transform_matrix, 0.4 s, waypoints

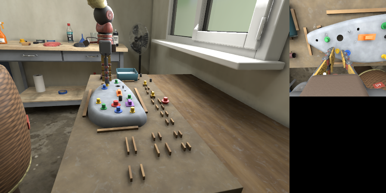R 540 129 94, 0 0 -100, -39 -92 -1, 23. Base. Camera 236 -586 326, 56 73 -39, 81 -59 5
matrix: 0.919 -0.393 0.004 0.540 -0.393 -0.919 0.005 0.129 0.001 -0.006 -1.000 0.094; gripper: 0.023
base: 0.000 0.000 0.000

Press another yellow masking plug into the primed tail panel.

matrix: 0.919 -0.394 0.002 0.652 -0.394 -0.919 0.005 0.015 0.000 -0.005 -1.000 0.101
